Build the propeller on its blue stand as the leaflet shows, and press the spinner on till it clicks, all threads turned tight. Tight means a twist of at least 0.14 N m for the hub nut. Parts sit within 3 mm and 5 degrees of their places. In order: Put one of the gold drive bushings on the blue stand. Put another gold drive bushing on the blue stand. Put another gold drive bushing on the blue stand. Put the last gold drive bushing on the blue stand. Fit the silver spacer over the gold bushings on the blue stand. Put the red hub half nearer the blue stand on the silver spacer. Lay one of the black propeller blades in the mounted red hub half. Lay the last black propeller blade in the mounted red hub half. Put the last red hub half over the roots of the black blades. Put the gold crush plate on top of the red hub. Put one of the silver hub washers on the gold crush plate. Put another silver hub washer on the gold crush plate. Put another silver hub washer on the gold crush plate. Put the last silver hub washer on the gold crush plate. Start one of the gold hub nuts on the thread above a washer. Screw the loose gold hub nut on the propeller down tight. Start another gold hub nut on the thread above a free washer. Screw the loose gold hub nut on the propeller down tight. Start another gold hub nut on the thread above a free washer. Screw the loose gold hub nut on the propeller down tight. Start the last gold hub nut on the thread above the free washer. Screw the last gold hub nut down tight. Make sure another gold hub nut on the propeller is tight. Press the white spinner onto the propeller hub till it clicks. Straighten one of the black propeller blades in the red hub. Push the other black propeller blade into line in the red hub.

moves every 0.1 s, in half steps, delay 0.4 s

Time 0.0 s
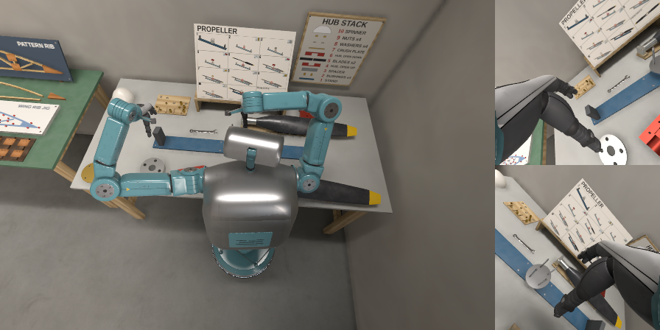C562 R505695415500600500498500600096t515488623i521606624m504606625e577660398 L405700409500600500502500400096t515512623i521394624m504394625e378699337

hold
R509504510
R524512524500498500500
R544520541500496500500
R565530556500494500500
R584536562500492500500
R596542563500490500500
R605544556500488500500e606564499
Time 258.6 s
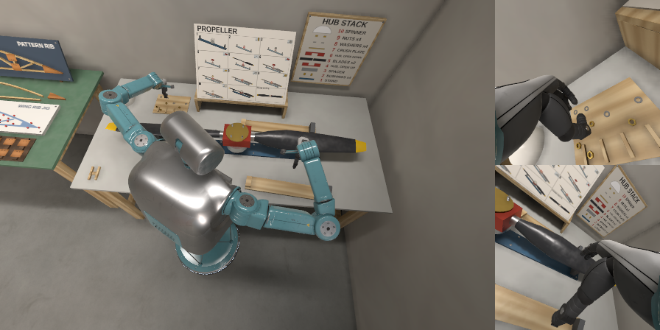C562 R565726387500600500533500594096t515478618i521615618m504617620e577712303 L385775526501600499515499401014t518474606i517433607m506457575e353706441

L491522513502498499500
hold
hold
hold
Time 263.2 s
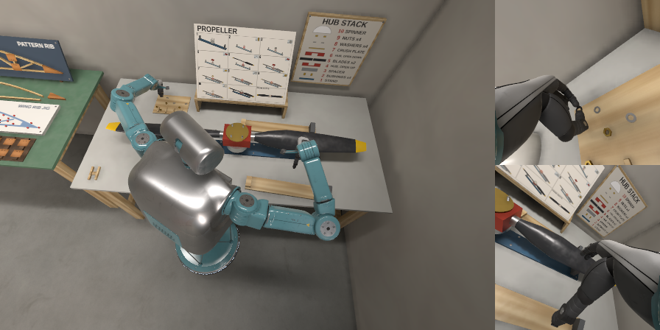C562 R565726387500600500533500594096t515478618i521615618m504617620e577712303 L376785536500600500513500401004t517467606i518441607m506455563e362709447

L587466442498526499500
L586466440498526499500
L586468440499526498500
L587468442500528500500
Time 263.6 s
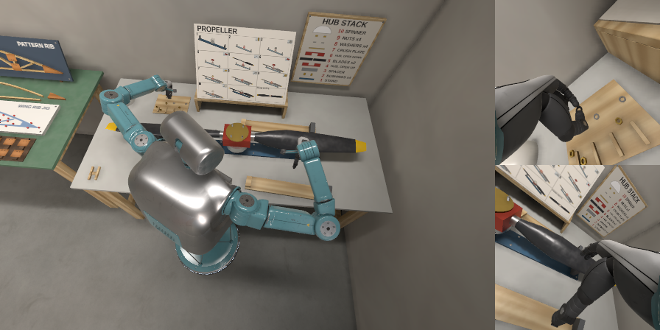C562 R565726387500600500533500594096t515478618i521615618m504617620e577712303 L394776523499600501499501400004t517467606i518441607m506455563e354706442

L587470442498530501500e512484513
L587470442498530501500
L586470440498530499500
L586472440498530499500
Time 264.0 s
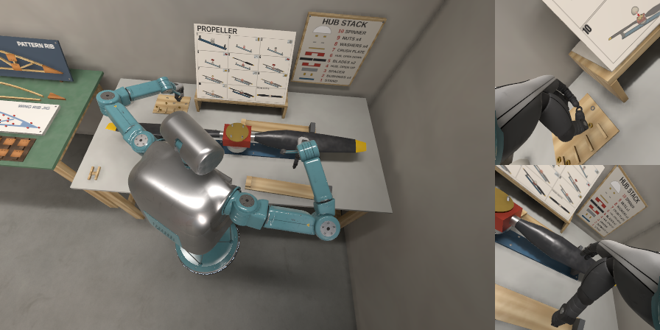C562 R565726387500600500533500594096t515478618i521615618m504617620e577712303 L412769511500600501479501402004t517467606i518441607m506455563e352705440

L588472440500530500500
L588472440500530500500
L586474440498530501500e546478528
L589474442498530499500e552474528
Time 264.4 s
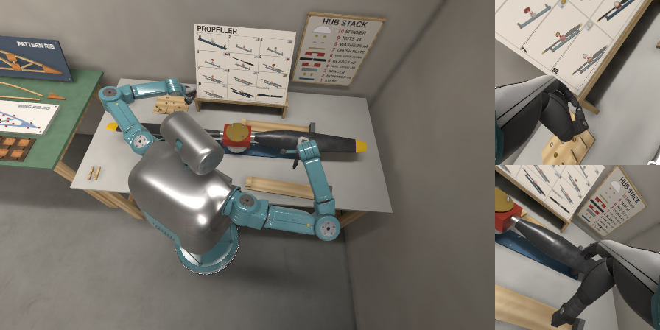C562 R565726387500600500533500594096t515478618i521615618m504617620e577712303 L431762498500600500458500409004t517467606i518441607m506455563e355702443

L589474442499528498500e556474527
L588474440500528500500
L588474440500526500500
L588478440499526498500
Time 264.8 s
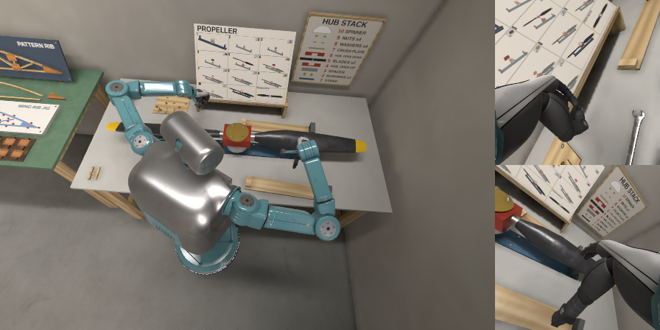C562 R565726387500600500533500594096t515478618i521615618m504617620e577712303 L450756485499600500439499421004t517467606i518441607m506455563e363699448

L588480440499524498500e575474519
L589480442500522500500
L588480440500522500500
L588486440499520498500
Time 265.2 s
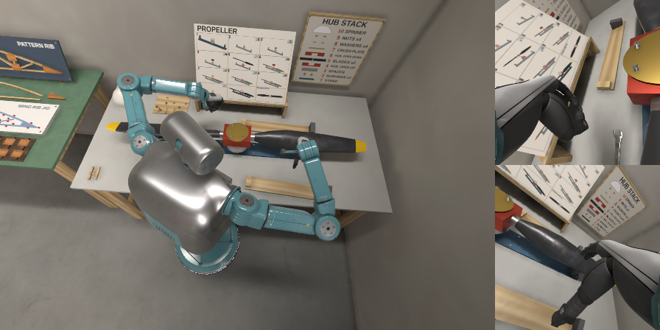C562 R565726387500600500533500594096t515478618i521615618m504617620e577712303 L467751474499600500426500433004t517467606i518441607m506455563e377694454

L585492443499516498500e586488501
L578500447499514498500e582490496
L559510459500510500500
L536520474500506500500
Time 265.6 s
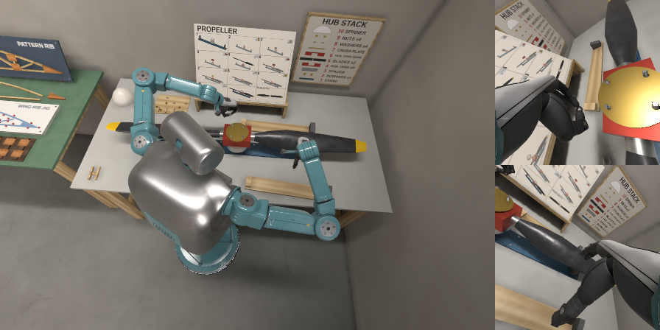C562 R565726387500600500533500594096t515478618i521615618m504617620e577712303 L489746459499600501414500449004t517467606i518441607m506455563e394689457

L515514489
hold
L500500500499500498500
hold
